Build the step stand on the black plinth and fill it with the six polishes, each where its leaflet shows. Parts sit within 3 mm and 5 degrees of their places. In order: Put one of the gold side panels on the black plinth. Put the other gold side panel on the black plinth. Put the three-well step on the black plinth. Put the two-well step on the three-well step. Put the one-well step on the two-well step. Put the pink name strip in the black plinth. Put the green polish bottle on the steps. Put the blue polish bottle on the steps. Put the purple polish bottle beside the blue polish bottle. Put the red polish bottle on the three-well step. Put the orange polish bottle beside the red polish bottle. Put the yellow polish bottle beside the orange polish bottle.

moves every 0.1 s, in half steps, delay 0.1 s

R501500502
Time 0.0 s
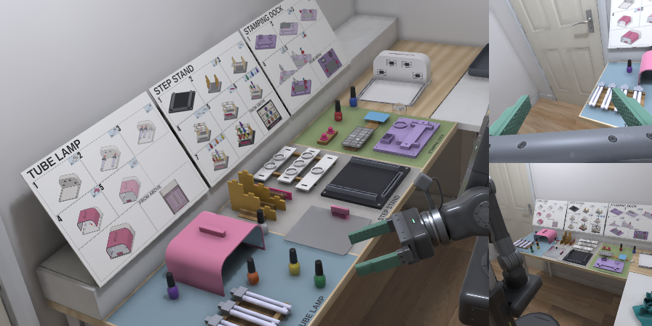C530 R523696499403526497502518598110e607604540

B499495500
B497483500
B493467499
R503496508 B491455499
B490451499
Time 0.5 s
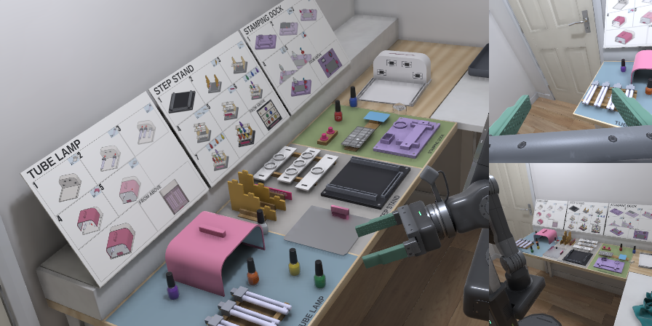C530 R530696510403526498503518598110e615604551

B491454500
B493464500
B496478500
hold
hold
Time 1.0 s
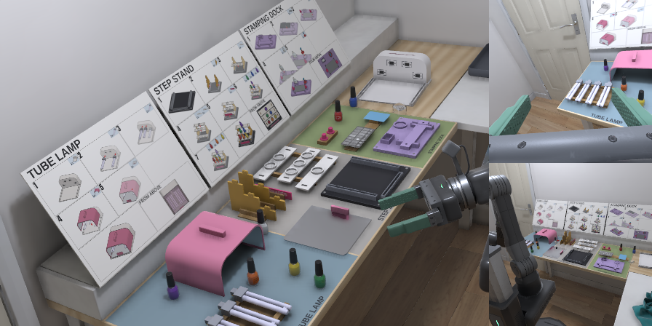C530 R541696524403526498502518598110e624604564

hold
hold
hold
hold
hold
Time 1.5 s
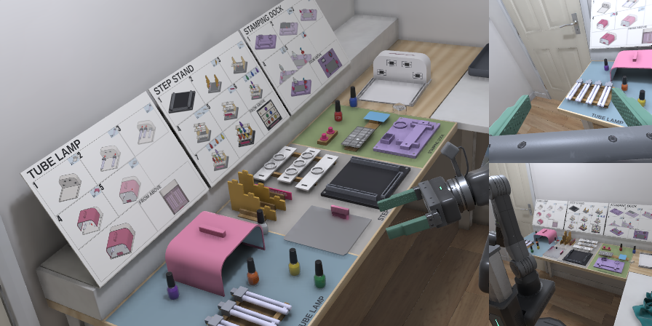C530 R540696523403526498502518598110e624604563

R491498509497504500460
R483498517492510499460
R471498531486518498460
R460498541480526497460
R455496547478530496460
R455496547478530496460
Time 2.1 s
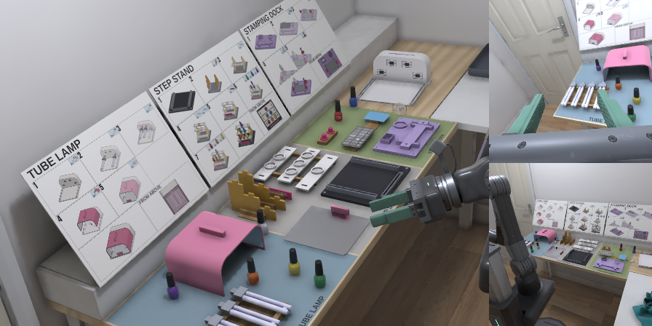C530 R532696530405528509518530594057e621604563

R459498549478530496477
R460498551477530499500
R463498551477530499500
R463500551477530499500
R466500552476528500500
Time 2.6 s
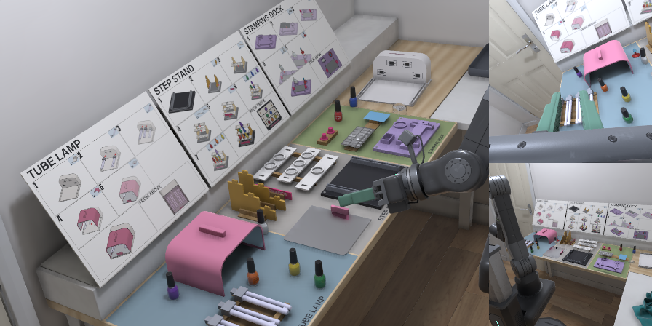C530 R521695543411535529543548577023e617605562

R468500552476528500500
R471500553476530500500
R473502551477530502500
R474502550475528503500
R476502552475528503500
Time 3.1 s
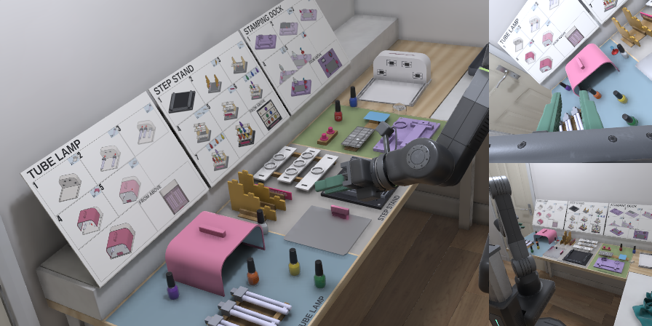C530 R512696557420542543560563549023e613606563

R478502552475528503500
R479502550476528505500
R479502550476528505500
R482504550476528505500
R483504549475528506500
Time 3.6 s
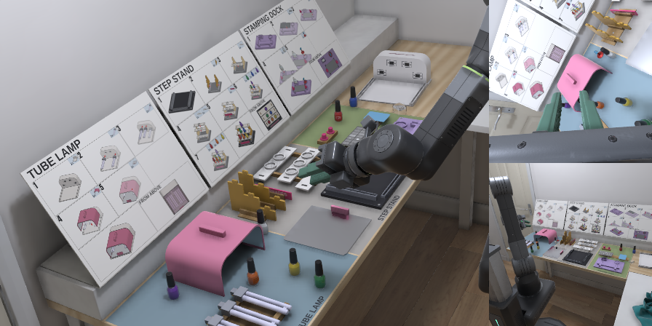C530 R506697571431551552566573516023e609606564

R483504549476528507500
R485504548476528507500
R487504547476528507500
R487504547476528507500
R487504547476526507500
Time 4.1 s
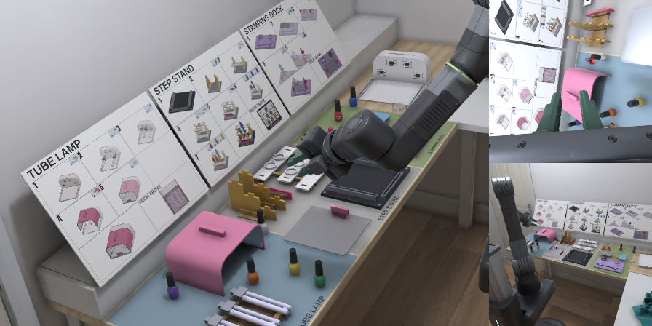C530 R501698584442560556561577481023e604607566

R488504545475526510500
R488504545475528510500
R488504545477528509500
R489504543477526509500
R489502543477526512500
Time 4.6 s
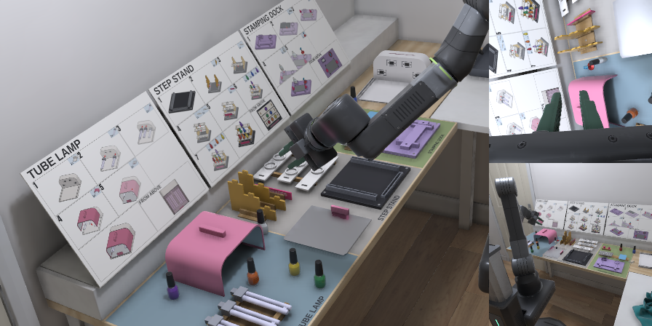C530 R497700596451568554545573450023e600608569

R489502543477526512500
R491502543477526512500
R490502541477526512500
R490502541478528514500
R489500543478528514500
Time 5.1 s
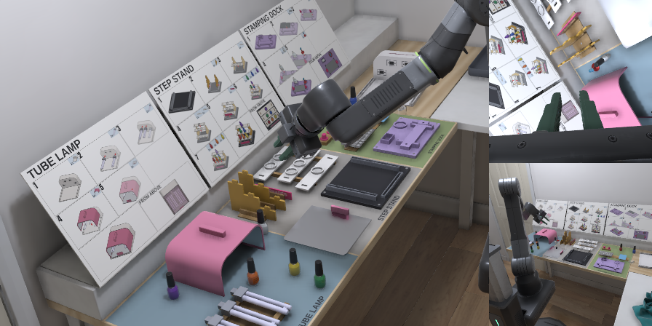C530 R494701608456575550522563425023e597610573

R489498543476526515500
R490500541476526515500
R490500541478526514500
R489496540479524515500
R490496541477524516500
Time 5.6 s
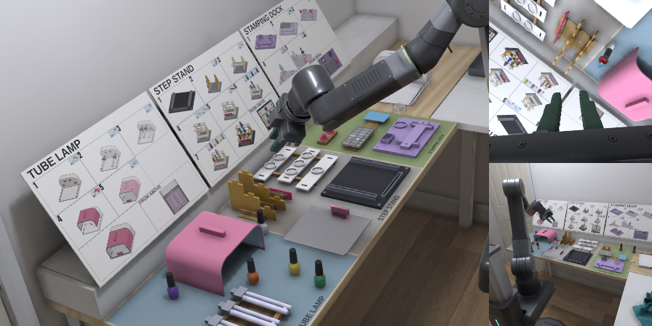C530 R490701619457579544494546411023e594611577

R491496543477526516500
R489494543477526516500
R489494543477526516500
R490492544480524517500
R490492544480524517500
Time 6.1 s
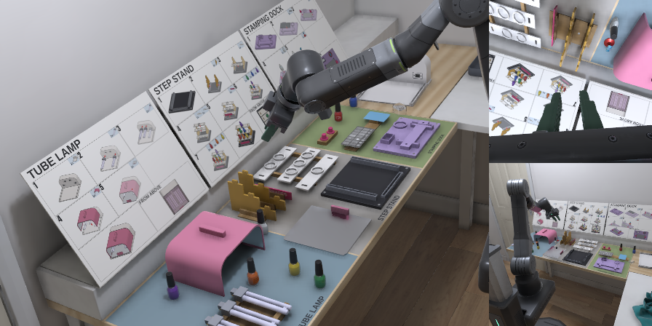C530 R487700631455581537466523409023e591612582

R491490543478524518500
R492490540480522517500
R495492531487518512500
R497494520491512509500
R500496510
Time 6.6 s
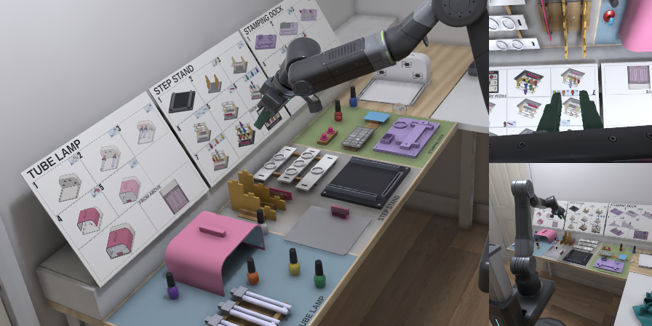C530 R484699641450580533447502415023e589614586

hold
R502498499500500500500
hold
R502500499
R502506499e500508500
R502516499e500518500
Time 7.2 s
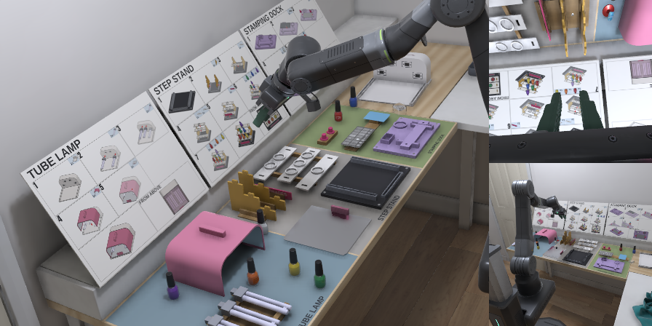C530 R484699642450580533446500416023e589614586

R502528499e500532500
R502540499e498540501
R502550499e496544501
R503548500e497542502
R503542500e498540501
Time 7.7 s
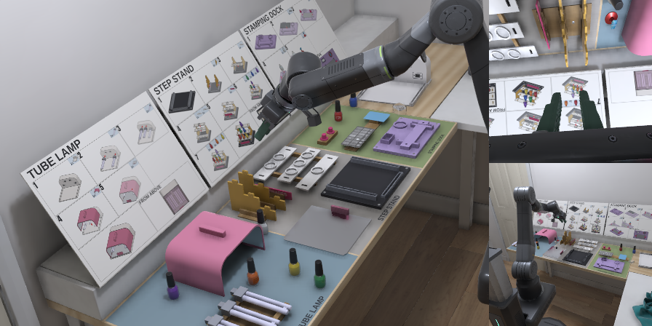C530 R484711642450580533446500416023e588625587

R503536500e500538500
R502536499e500538500
R502536499e500538500
R502536499e500540500
R503538500e500540500
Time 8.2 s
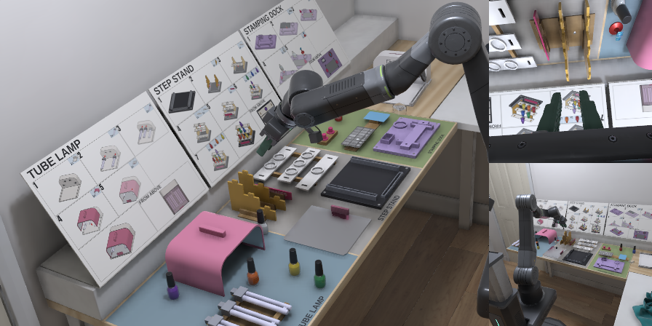C530 R484721642450580533446500416023e588635587

R503538500e500540500
R502538499e500540500
R502538499e500540500
R502536499e500540500
R503536500e502540499
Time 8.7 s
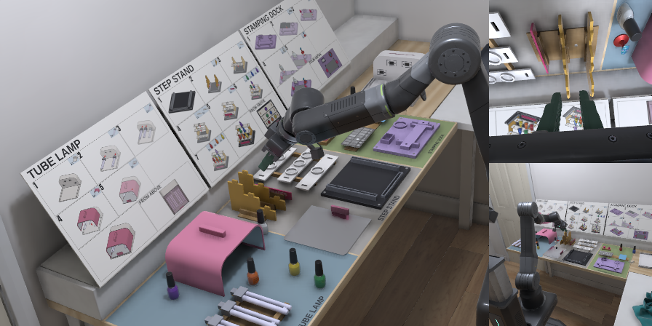C530 R484732642450580533446500416023e588646587

R502530499e504540499
R502518499e504530499
R502506499
hold
hold
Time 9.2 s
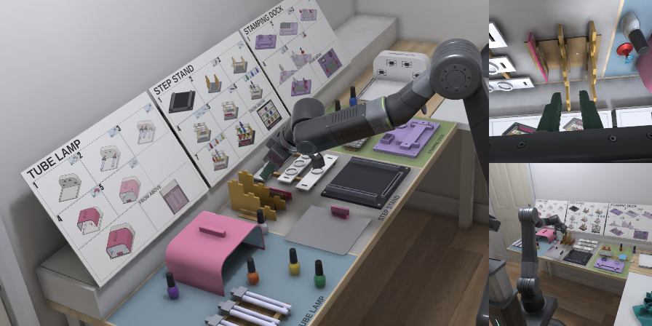C530 R484737642450580533446500416023e589652586

hold
hold
R500510507
R494522516
R483538524498500501500
R473548527
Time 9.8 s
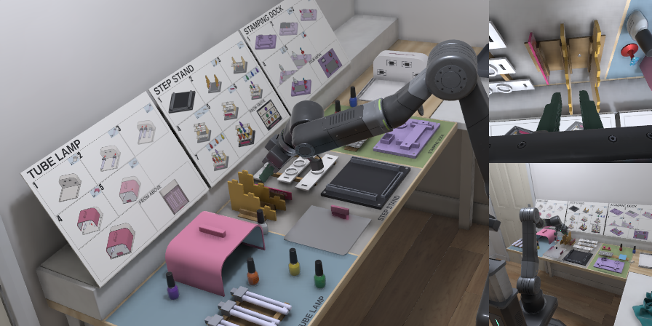C530 R482742645450580532446500416023e585654589

R473550524
R477542519
R484532512
R489526508
R493514505
